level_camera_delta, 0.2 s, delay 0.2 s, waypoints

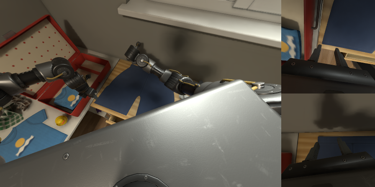R -32 575 584, 9 81 57, 99 1 -16, 59. L -340 614 270, 0 100 -1, 93 -1 -37, 44. Base. Head -20 64. Camera 866, 0 90 44, 100 0 0

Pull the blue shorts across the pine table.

R483525526497510501494 L503517504501501500500 B500500500 E501499
